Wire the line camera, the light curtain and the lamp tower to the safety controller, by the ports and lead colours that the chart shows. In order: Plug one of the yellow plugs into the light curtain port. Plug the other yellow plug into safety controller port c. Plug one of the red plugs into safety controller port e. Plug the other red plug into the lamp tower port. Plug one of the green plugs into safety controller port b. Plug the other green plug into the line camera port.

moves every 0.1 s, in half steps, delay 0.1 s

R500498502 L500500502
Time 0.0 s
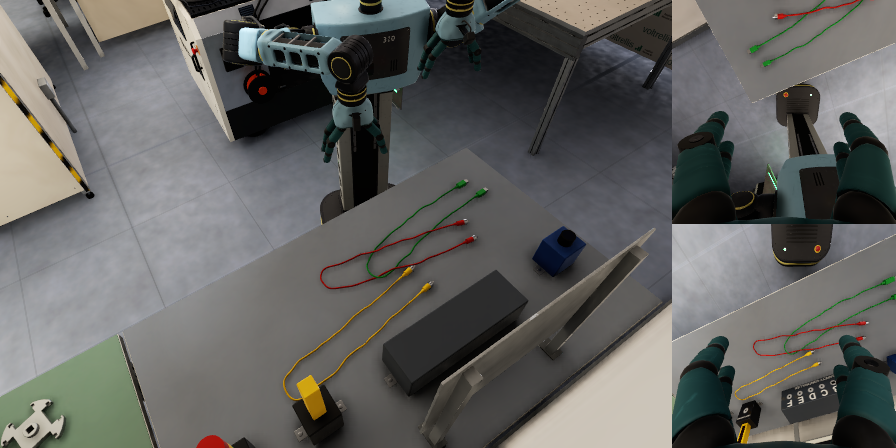C552 R502660432500600500599500515112t519434631i519566631m481566631r481434631e442619478 L563647486500600500401500484111t519566631i519434631m481434631r481566631e623609531

B503498503
B510492512
R498500500 B521485523
B532478535
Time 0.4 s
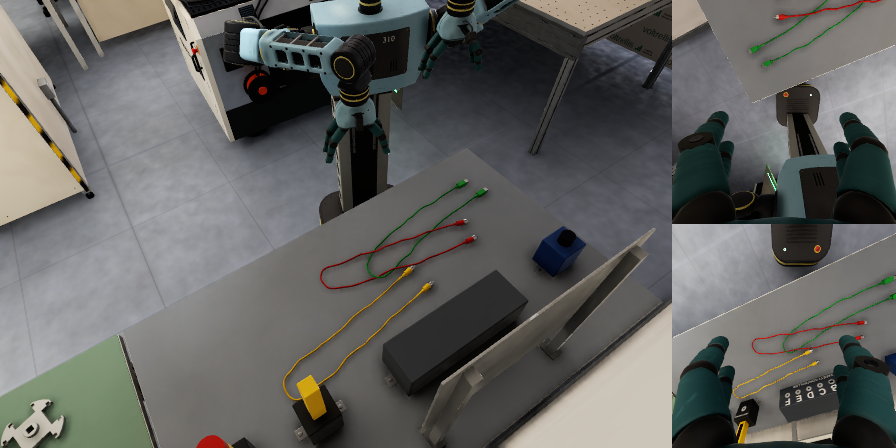C552 R504660428500600500598500519112t519434631i519566631m481566631r481434631e442619471 L563646485500600500402500481111t519566631i519434631m481434631r481566631e621609530

B542472544
B549467552
R498502498 B553464557
B555463560
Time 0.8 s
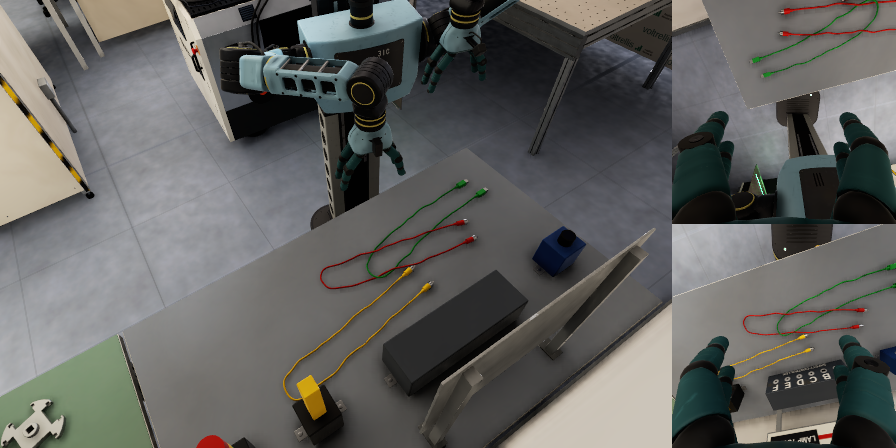C552 R512661409500600500595500530112t519434631i519566631m481566631r481434631e445619449 L563647472500600500405500470111t519566631i519434631m481434631r481566631e617609525

B555463560
B553465557
L500498504 B548468552
B540473544
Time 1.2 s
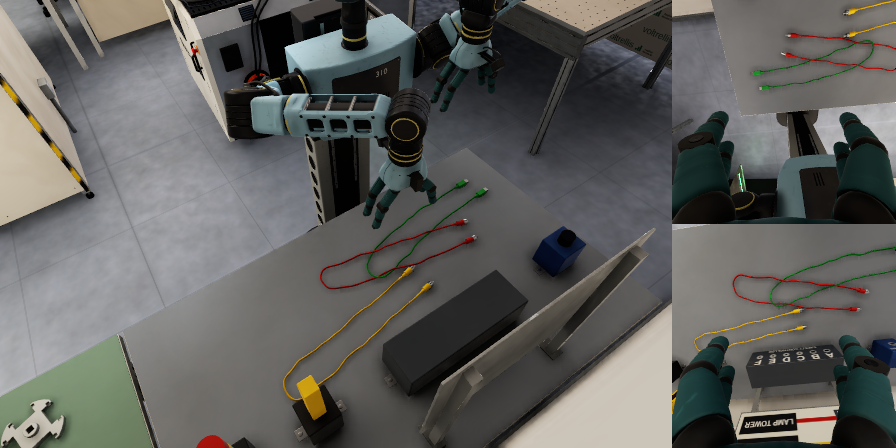C552 R528661383500600500588500547112t519434631i519566631m481566631r481434631e456619407 L567647455500600500412500453111t519566631i519434631m481434631r481566631e609609517

B531479534
B520486522
B509493510
hold
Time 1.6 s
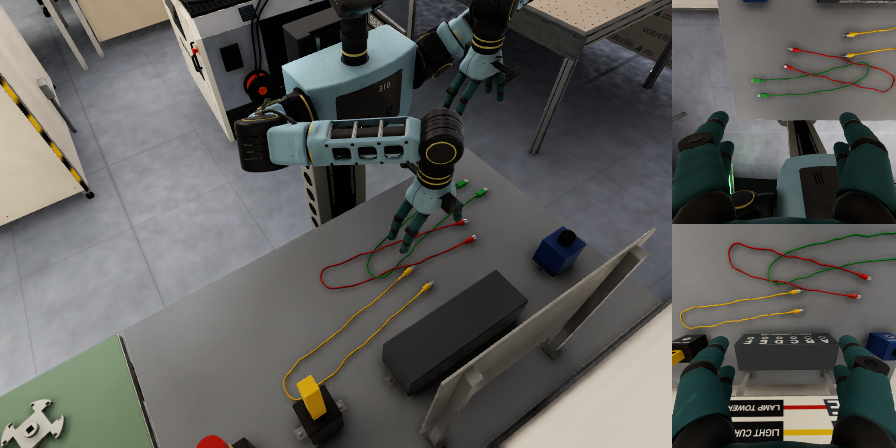C552 R536661374500600500585500553112t519434631i519566631m481566631r481434631e461618394 L570647448500600500415500447111t519566631i519434631m481434631r481566631e607609514

hold
hold
hold
hold
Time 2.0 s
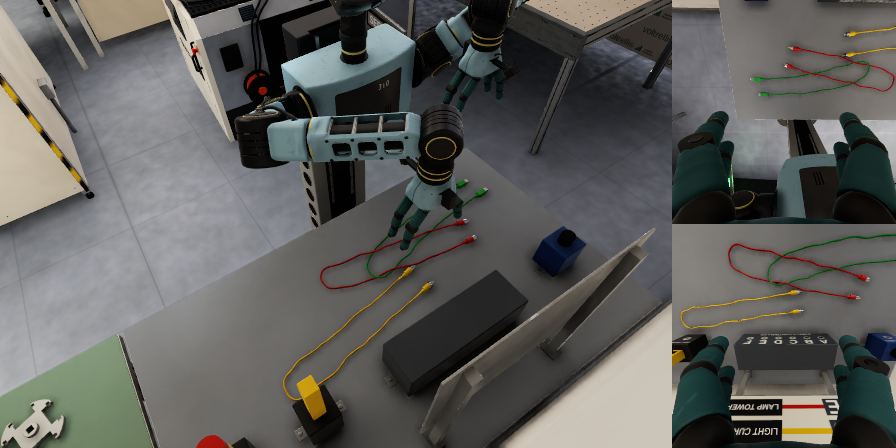C552 R535660375500600500585500553112t519434631i519566631m481566631r481434631e462619393 L570646450500600500415500447111t519566631i519434631m481434631r481566631e607609514

hold
hold
hold
R494522510500494500500t500511500i500490500m500490500r500510500
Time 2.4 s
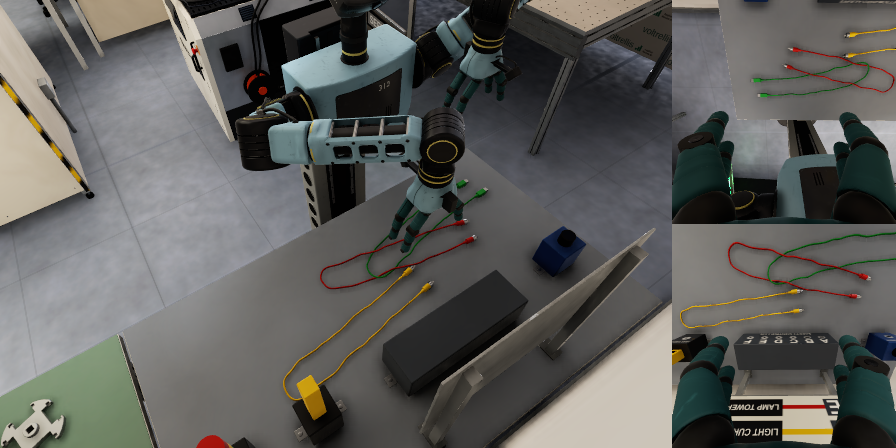C552 R535660375500600500585500553112t519434631i519566631m481566631r481434631e462619393 L570646449500600500415500447111t519566631i519434631m481434631r481566631e607609514

R492550516500484500500t500512500i500488500m500488500r500512500
R489580522500462500500t500511500i500489500m500489500r500511500
R487594528500438500500t500510499i500490499m500490499r500510499
R485600530500416500500t500511500i500489500m500489500r500511500
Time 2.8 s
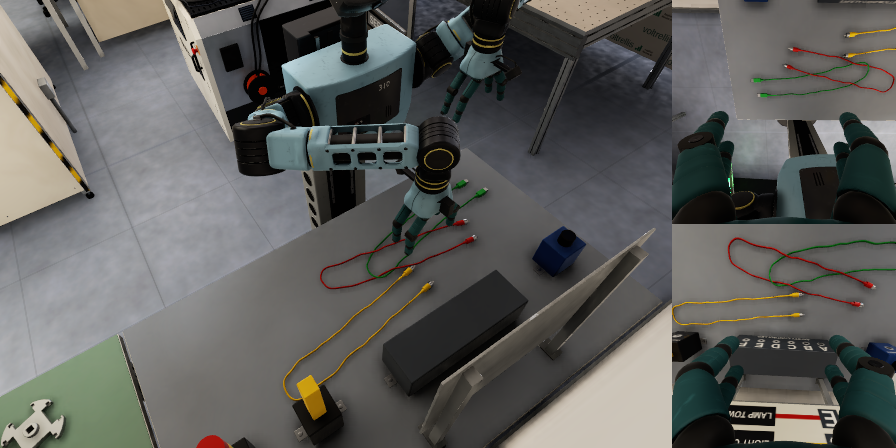C552 R534670377500600500575500566090t519448631i519553631m481553631r481447631e459622391 L570647449500600500415500447111t519566631i519434631m481434631r481566631e607609514

R485598532500404500500t500511500i500489500m500489500r500511500
R487594532500396500500t500512500i500488500m500488500r500512500
R487592530500394500500t500512500i500489500m500489500r500511500
R489590528502392500500t500511500i500489500m500489500r500511500
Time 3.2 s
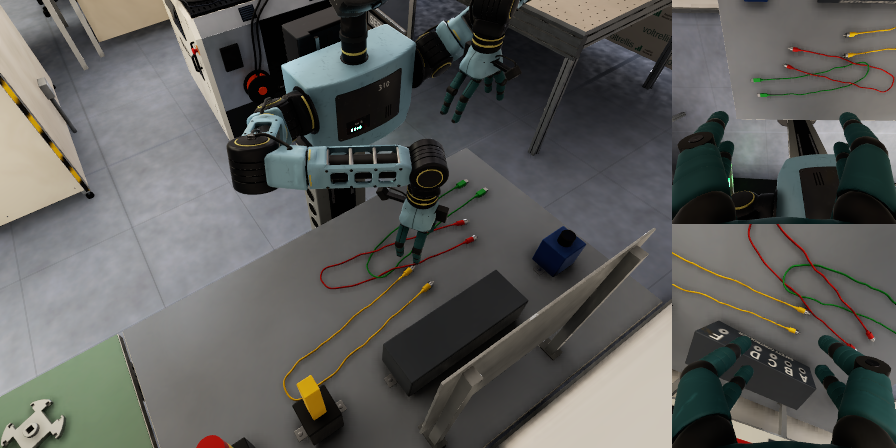C552 R533683381500600499539501592066t519460631i519542631m481542631r481458631e456627388 L570646449500600500415500447111t519566631i519434631m481434631r481566631e607609514

R487590528502392500500t500512500i500489500m500489500r500511500e492540486
R487590528502392500500t500512500i500488500m500488500r500512500e494536488
R487594528500394500500t500505500i500488500m500488500r500512500
R487600530500398500500t500506500i500494500m500494500r500506500
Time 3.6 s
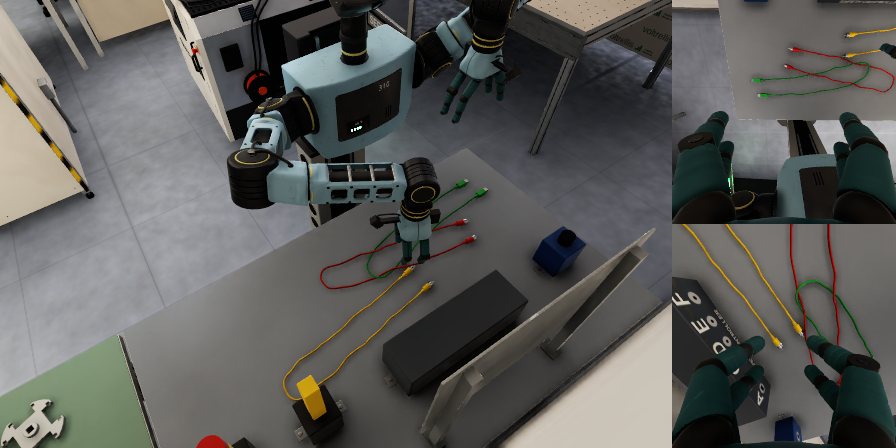C552 R531700386500600500475500597037t519475631i519528632m481528632r481472632e455635385 L570646449500600500415500447111t519566631i519434631m481434631r481566631e607609514

R487604528500408500500i500494500m500494500r500506500
R489602524500430498500t500506499i500493498m500493498r500507498
R492592518500454498500t500514495i500479493m500479493r500521493
R494564512t500500499i500499500m500499500r500501500
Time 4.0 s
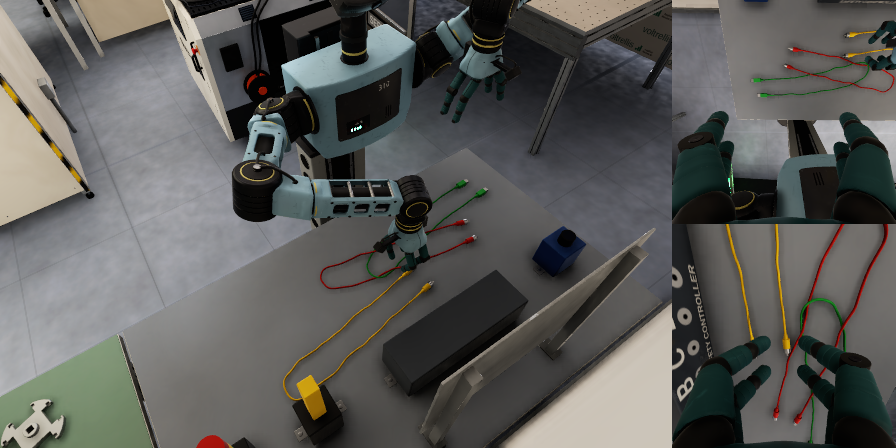C552 R529715390500600500438500578020t519482630i519518630m481518630r481482630e455642384 L570647449500600500415500447111t519566631i519434631m481434631r481566631e607609514

R496536506t500497501i500503501m500503501r500497501
hold
hold
R498500502
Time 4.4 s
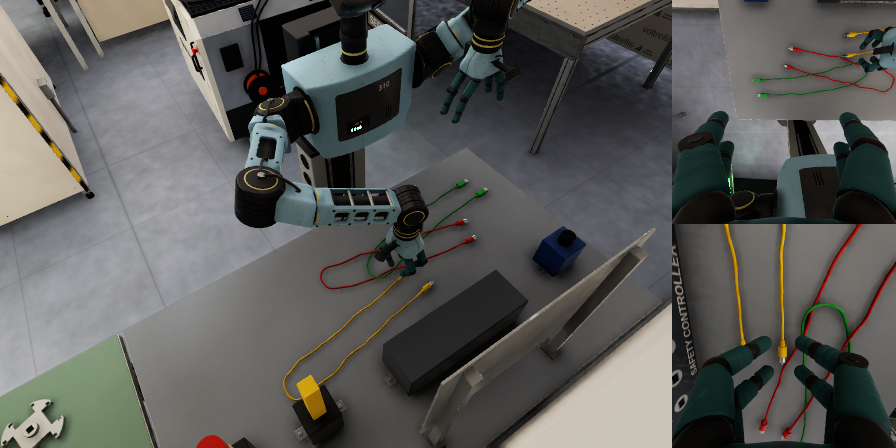C552 R529720390500600500434500575025t519479631i519521631m481521631r481479631e455644383 L570647449500600500415500447111t519566631i519434631m481434631r481566631e607609514

Rt500499500
hold
hold
R498498502
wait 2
R502532496500494500500
R506564490500488500500
R508584490500488500500
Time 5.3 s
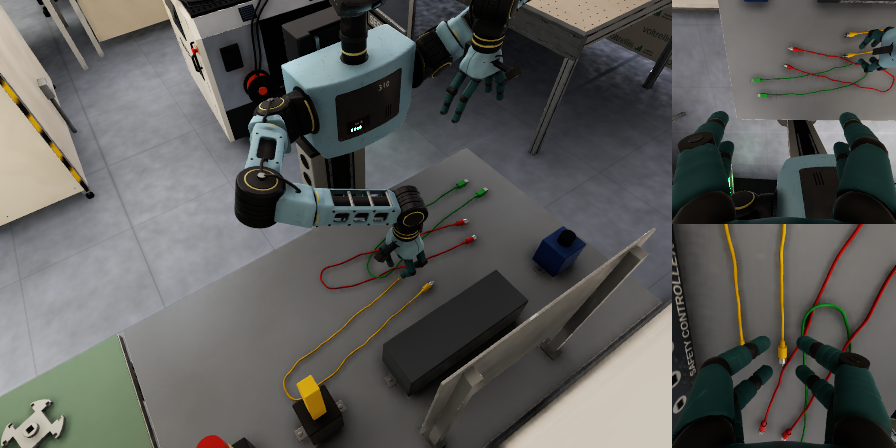C552 R529722390500600500433500575026t519478631i519521631m481521631r481479631e455644383 L570646449500600500415500447111t519566631i519434631m481434631r481566631e607609514

R506582492500490500500
R502558496
R498534500
hold
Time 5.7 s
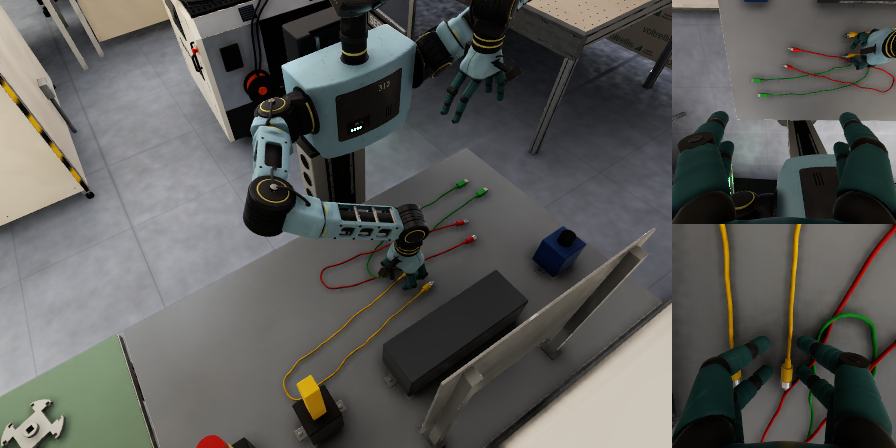C552 R530734388500600500430499571027t519478631i519521631m481521631r481479631e459651383 L570647449500600500415500447111t519566631i519434631m481434631r481566631e607609514

hold
hold
hold
hold
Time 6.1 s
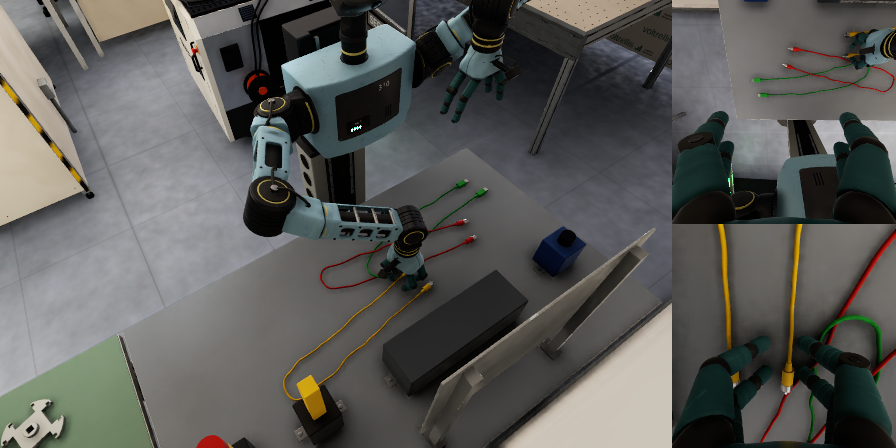C552 R530734388500600500429500571027t519478631i519521631m481521631r481479631e459651383 L570647449500600500415500447111t519566631i519434631m481434631r481566631e607609514

hold
hold
Rt500501500i500499500
Rt500505500i500496500m500496500r500504500
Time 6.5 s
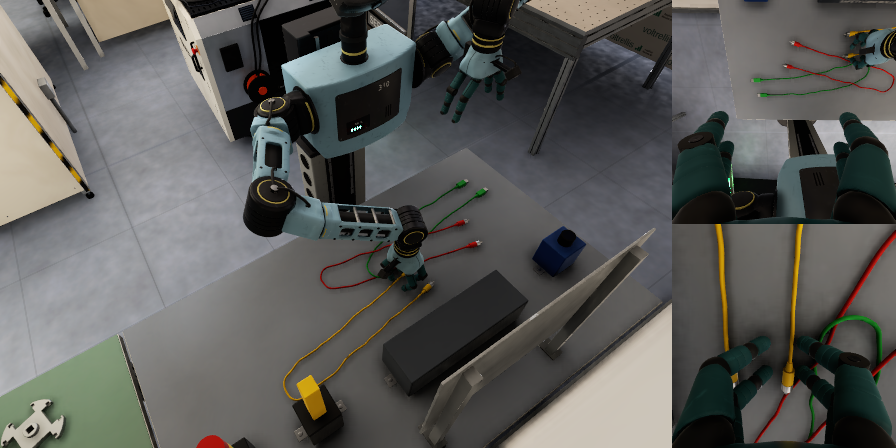C552 R530734388500600500429500571026t519478631i519521631m481521631r481479631e459651383 L570647449500600500415500447111t519566631i519434631m481434631r481566631e607609514

R500504502
Ri500496500m500496500r500504500
Rt500505500i500496500m500496500r500504500
Ri500496500m500496500r500504500
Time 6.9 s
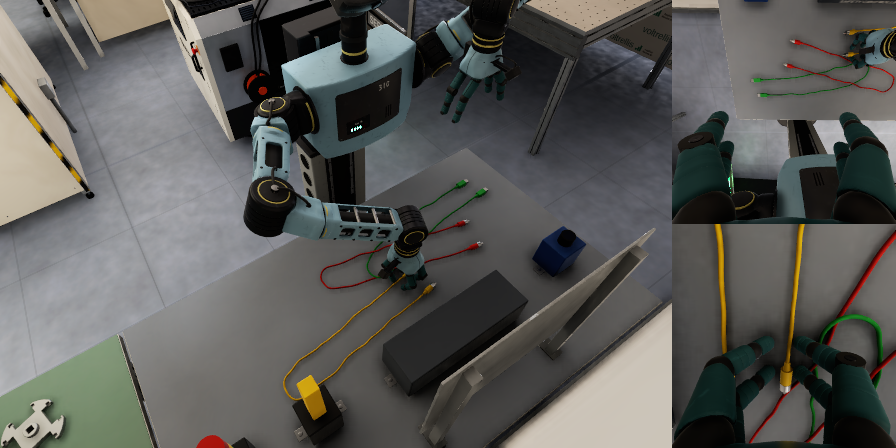C552 R530734388500600500429500571018t519483631i519517631m481517631r481483631e459651383 L570647449500600500415500447111t519566631i519434631m481434631r481566631e607609514

Rt500504500i500496500m500496500r500504500
Rt500504500i500496500m500496500r500504500
Rt500504500i500496500m500496500r500504500
Rt500504500i500496500m500496500r500504500
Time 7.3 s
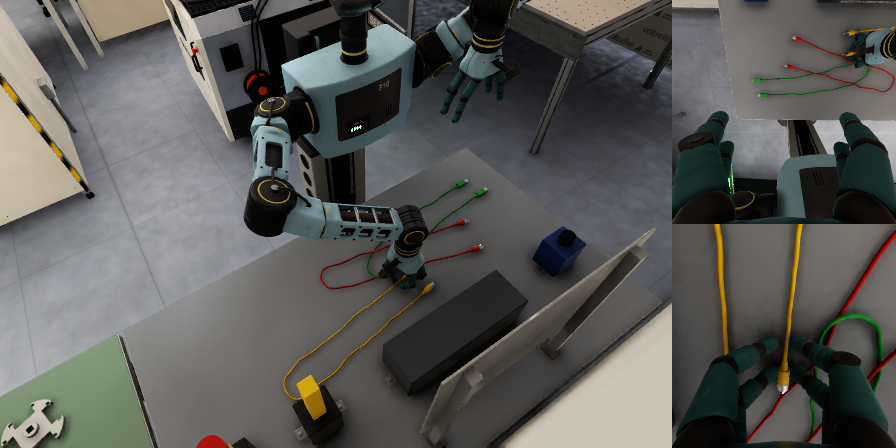C552 R530734388500600500429500571009t519488631i519513631m481514631r481486631e459651383 L570647449500600500415500447111t519566631i519434631m481434631r481566631e607609513

Rt500504500i500496500m500501500r500499500
Rt500504500i500496500
Rt500504500i500496500m500501500
Rt500504500i500496500
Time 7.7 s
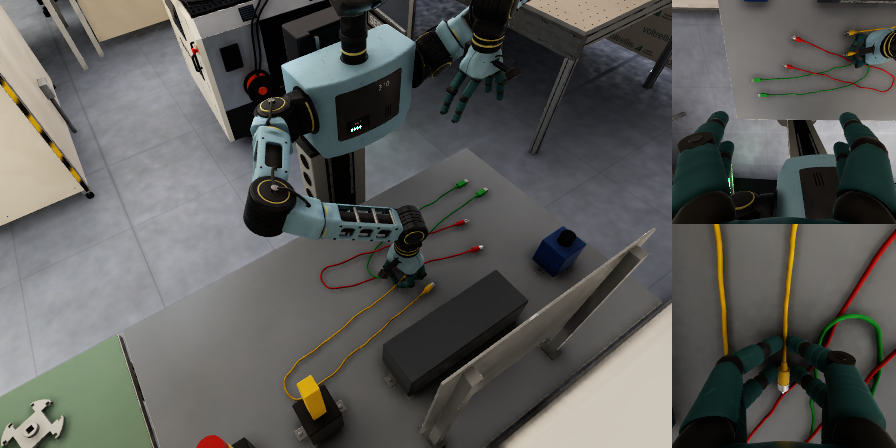C552 R530734389500600500429500571002t519492631i519510631m481514631r481485631e459651383 L570647449500600500415500447111t519566631i519434631m481434631r481566631e607609513

Rt500505500i500495500
Rt500505500
Rt500506499i500499499
Rt500503499i500496499m500498500r500501500
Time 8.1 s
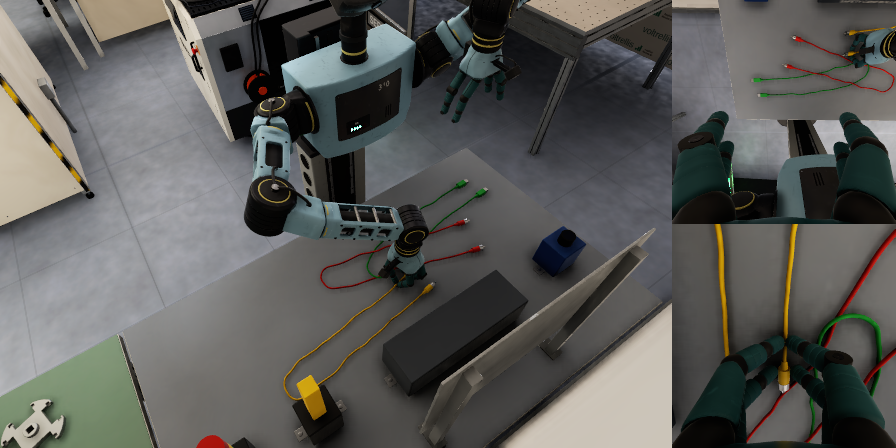C552 R530734388500600500429500571000t519493632i519510632m481515631r481485631e459651383 L570646449500600500415500447111t519566631i519434631m481434631r481566631e607609513

Rt500511495i500484493m500486495r500513495
R494498502t500517490i500472485m500475488r500524488
R494478500t500523486i500466478m500470482r500530483
R482454492500508500500e478472503
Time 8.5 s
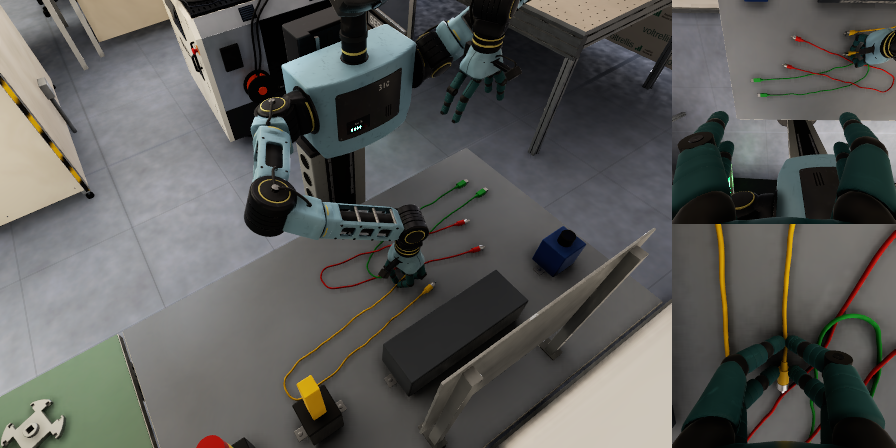C552 R530734388500600500429500571000t518494632i519509632m481511631r481488630e459651383 L570647449500600500415500447111t519566631i519434631m481434631r481566631e607609513

R459434475500522500500
R431432458500538500500
R407446440500554500500
R394464431500566500500i500468479
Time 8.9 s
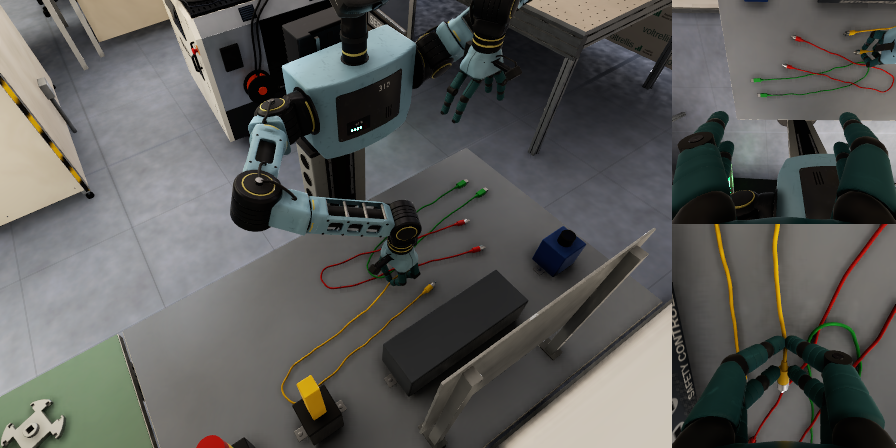C552 R522724383500600499441501581000t518494632i519508632m481511630r481488630e449646384 L570646449500600500415500447111t519566631i519434631m481434631r481566631e607609514

R388478427502574500500
R388486427502578500500
R390490429500582502500
R392490431500584502500e423506530
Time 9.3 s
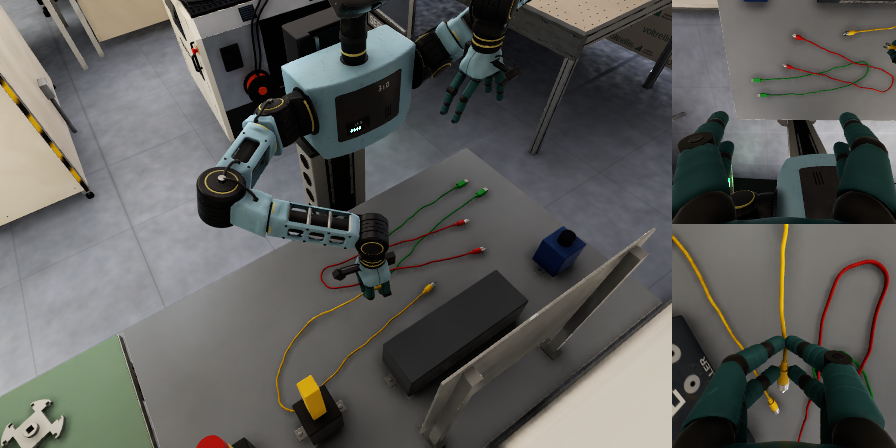C552 R507722373501600500472500596000t518494632i519508631m481511630r481488630e436646386 L570646449500600500415500447111t519566631i519434631m481434631r481566631e607609514

R394490431500584502500
R394490431500586502500
R394490431500584502500
R394490431500584502500 L500500502
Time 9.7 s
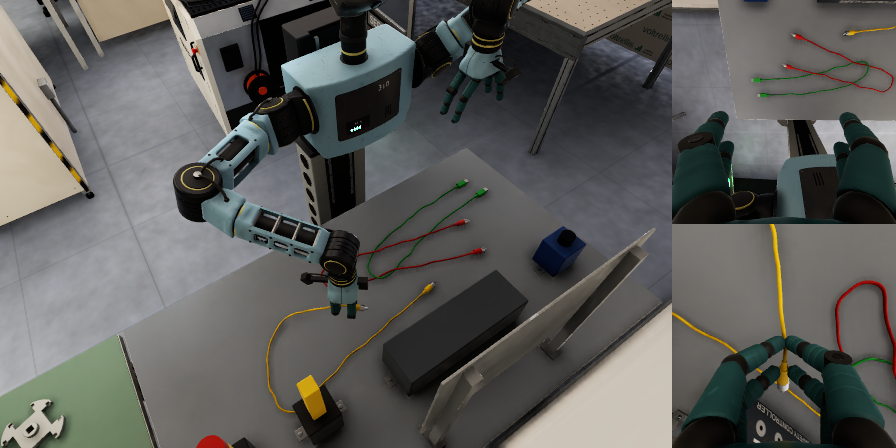C552 R489720360501600500522500598000t518494632i519508631m481511630r481488630e421648392 L569646449500600500415500447111t519566631i519434631m481434631r481566631e607609514

R392488431500582502500
R392490429498580502500
R388490427498578502500
R392498423498572502500
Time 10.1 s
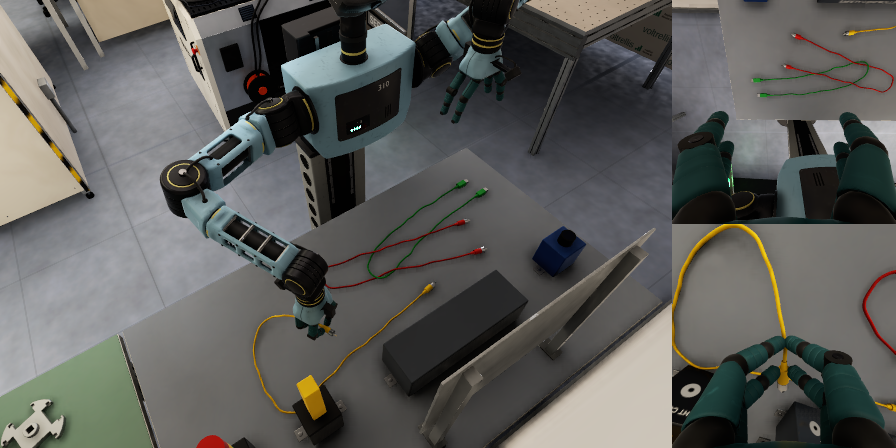C552 R473718349500600500561499579000t518494632i519508631m481511630r481488630e414651397 L569647449500600500415500447111t519566631i519434631m481434631r481566631e607609513

R406516416500566502500
R434530414500552502500e526500481
R474536419498534502500e551496463
R504532432e559492461
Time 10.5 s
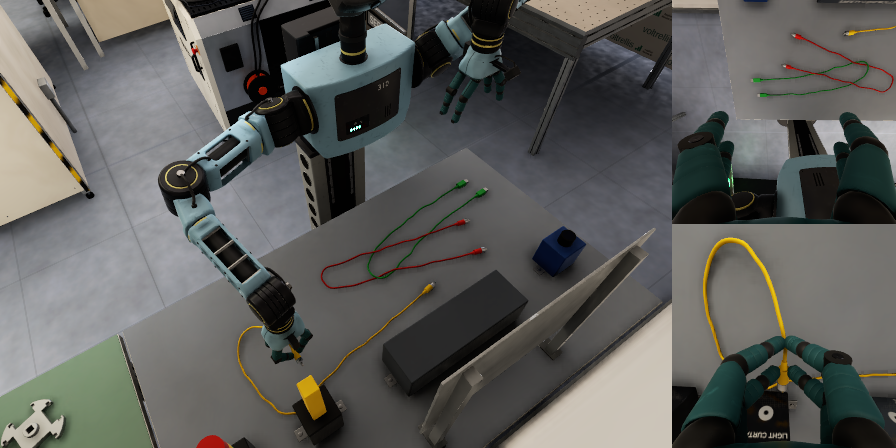C552 R461722336500600501582499557000t518494632i519508631m481511630r481488630e416651396 L569646449500600500415500447111t519566631i519434631m481434631r481566631e607609513

R515520456
hold
hold
hold
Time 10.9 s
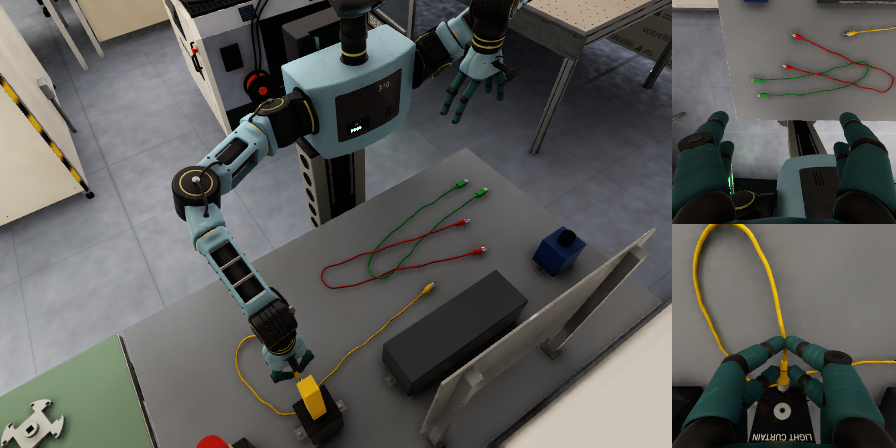C552 R463725330500600501584500554000t518494632i519508631m481511630r481488630e421651392 L570647449500600500415500447111t519566631i519434631m481434631r481566631e607609513

hold
hold
hold
hold
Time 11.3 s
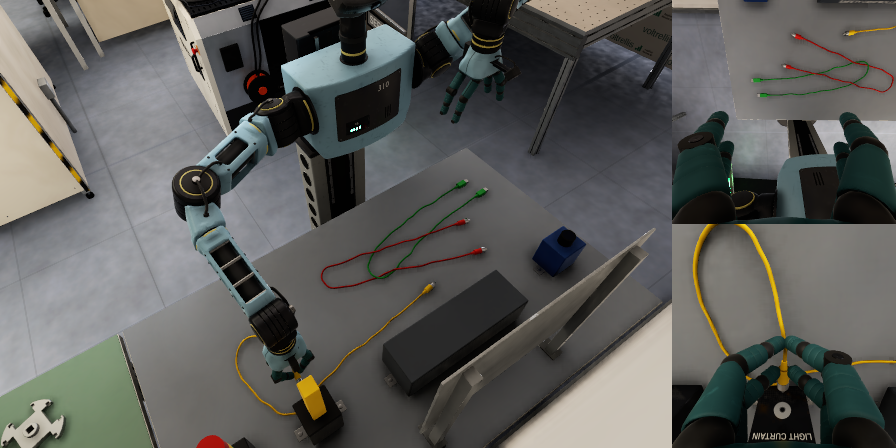C552 R463725330500600500584500555000t518494632i519508631m481511630r481488630e422650392 L569647449500600500415500447111t519566631i519434631m481434631r481566631e607609513

R502496504
hold
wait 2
R502500496500496498500
R504500488500494498500
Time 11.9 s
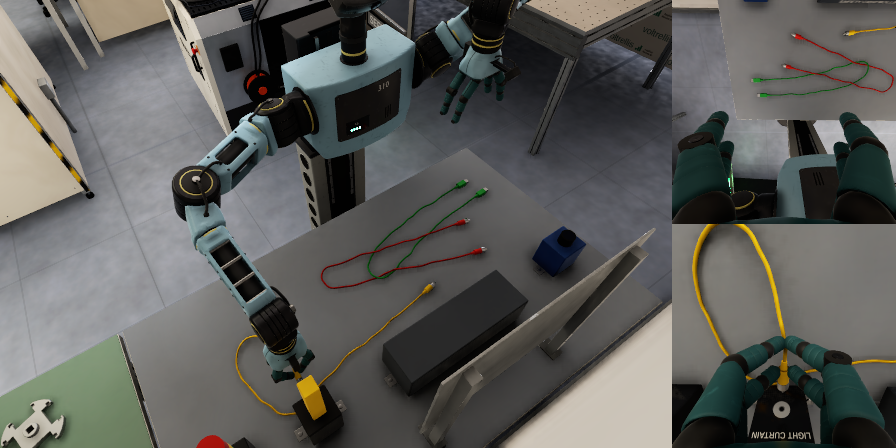C552 R463724330500600500584500555000t518494631i519508631m481511630r481488630e422650392 L569647449500600500415500447111t519566631i519434631m481434631r481566631e607609513

R506500482
R510500480
R512500482
R514498482
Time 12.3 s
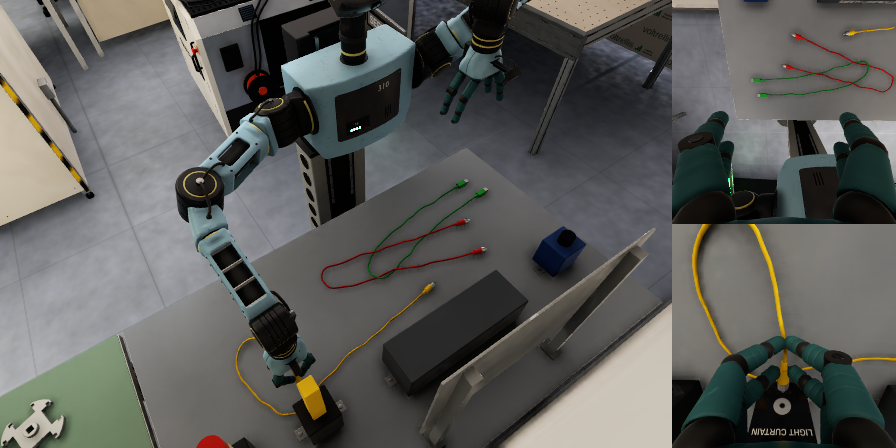C552 R464725327501600500582499557000t518494631i519508631m481511630r481488630e425651390 L569647449500600500415500447111t519566631i519434631m481434631r481566631e607609513

R514498484
R514498484
R514498484
R514496482
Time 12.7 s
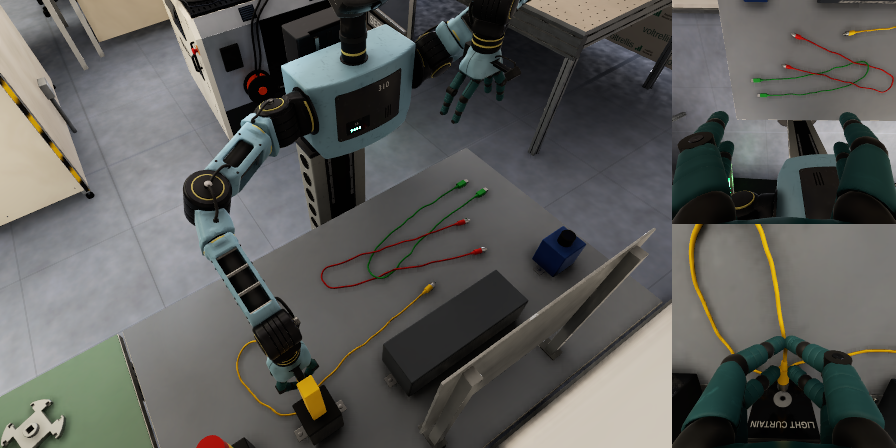C552 R466725324501600500582499557000t518494631i519508631m481511630r481488630e429651388 L569647449500600500415500447111t519566631i519434631m481434631r481566631e607609513

R514496482
R514498482
R514498482t501519489i500472483m500477487r500523488
R516500480t500515492i500478488m500482491r500517492
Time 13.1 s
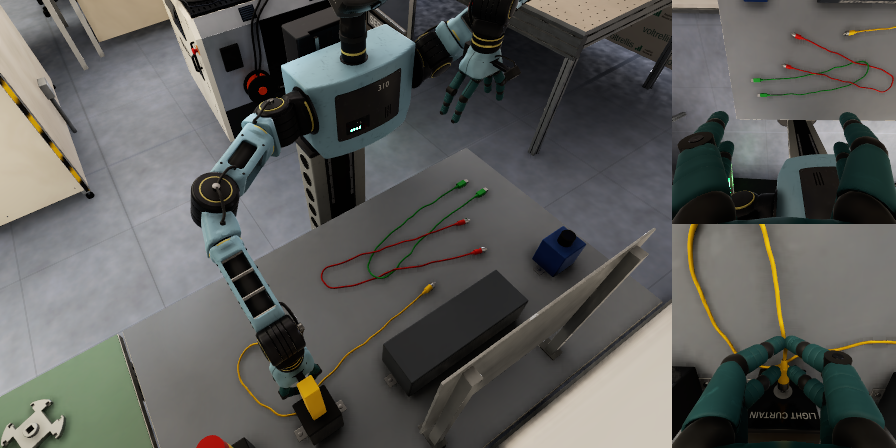C552 R467725322500600500582499557000t518494631i519508631m481511630r481489630e433651387 L569646449500600500415500447111t519566631i519434631m481434631r481566631e607609513

R514500482t500511495i500484493m500488495r500511496
R512500484t500507497i500490496m500495498r500505498
Rr500503499
hold
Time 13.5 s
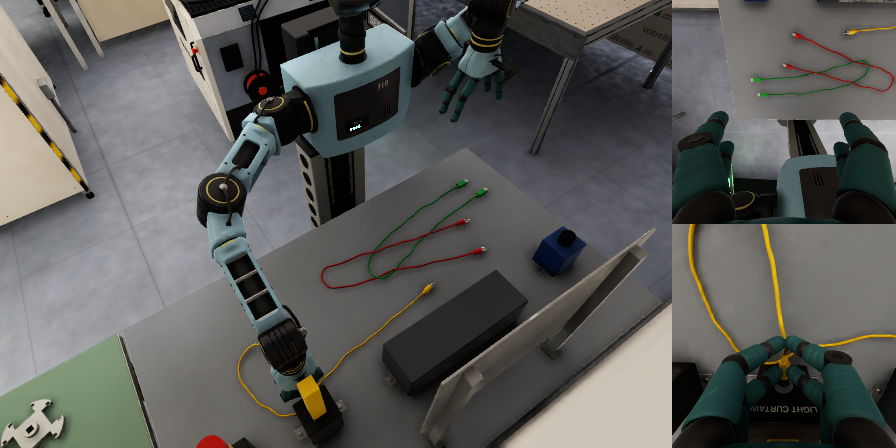C552 R468724320500600500582500557000t518494632i519509632m481510629r481491629e435652386 L569646450500600500415500447111t519566631i519434631m481434631r481566631e607609513

hold
hold
hold
hold
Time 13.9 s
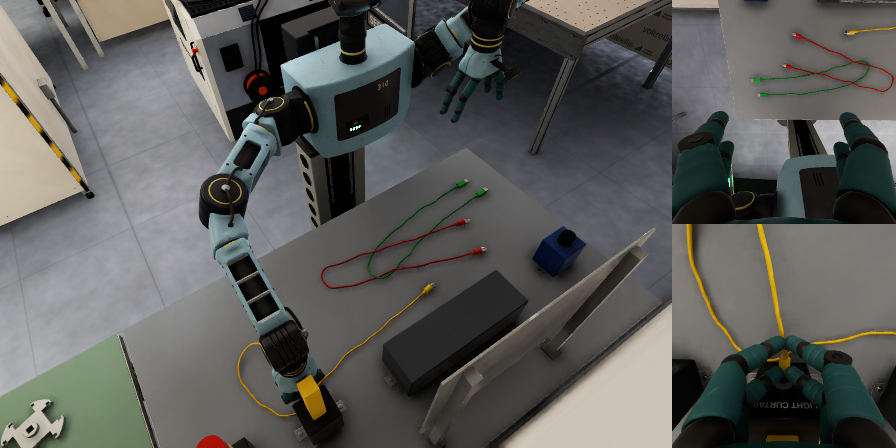C552 R469724319500600500582500557000t518494632i519508631m481508629r481492629e436652386 L569646449500600500415500447111t519566631i519434631m481434631r481566631e607609513

hold
hold
hold
hold
hold
R504504498
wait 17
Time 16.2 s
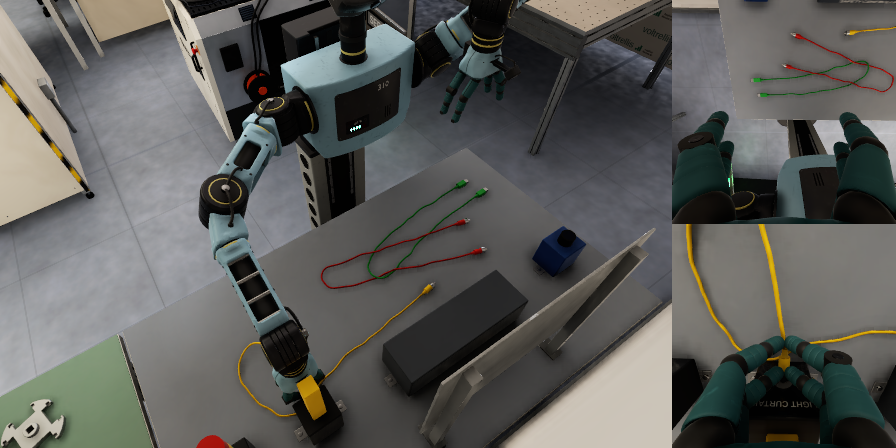C552 R469724319500600500582500557000t518493632i519508631m481508629r481492629e436652386 L569646449500600500415500447111t519566631i519434631m481434631r481566631e607609513

hold
hold
hold
hold
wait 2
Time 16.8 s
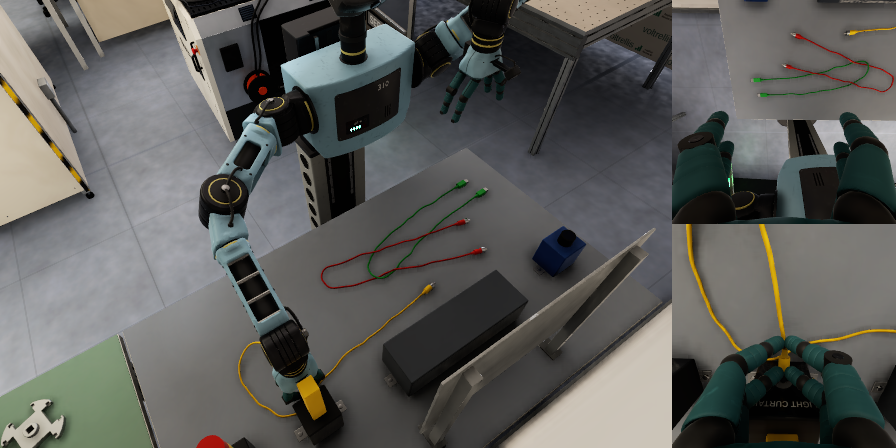C552 R469724319500600500582500557000t518493632i519508632m481508629r481492629e436652386 L569646449500600500415500447111t519566631i519434631m481434631r481566631e607609513

hold
hold
hold
hold
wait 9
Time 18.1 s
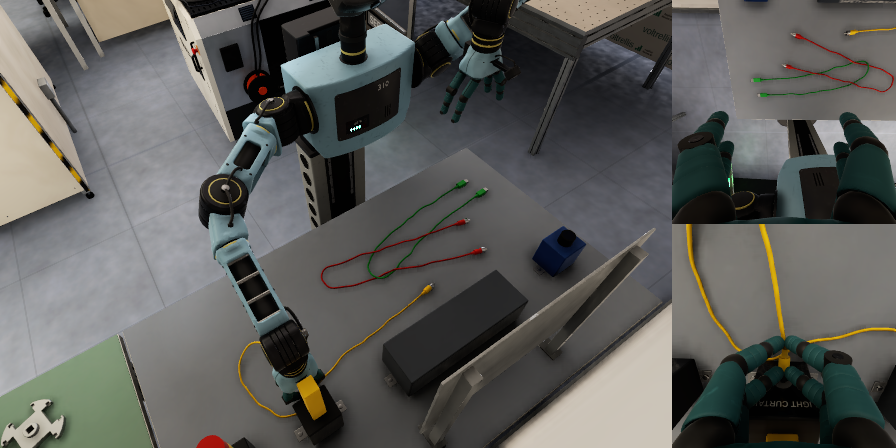C552 R469724319500600500582500557000t518493632i519508632m481508629r481492629e436652386 L569646449500600500415500447111t519566631i519434631m481434631r481566631e607609513

hold
hold
hold
hold
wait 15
